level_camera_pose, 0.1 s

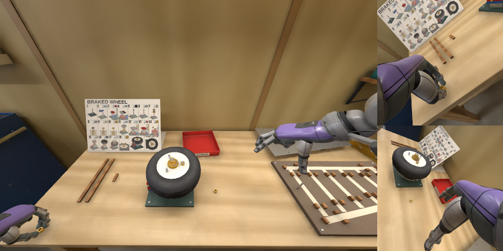R 266 290 252, 0 100 0, -71 0 71, 96, tips 15 -12 123, 23 106 124, 6 106 125, -10 40 66. L -477 497 140, 0 100 0, -8 0 -100, 7, tips 16 -38 123, 24 -61 125, 6 -57 124, -10 -43 55. Base. Head 0 34. Camera 1359, 0 56 83, 100 0 0
R567572313500600500429500571096t500500500i500500500m500500500r500500500 L381624285500600500492500400007t500500500i500500500m500500500r500500500 B500500500 E500500

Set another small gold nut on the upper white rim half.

Rm501500500 L385618287500600500490500401000t501496499i499503499m500501500r500501501
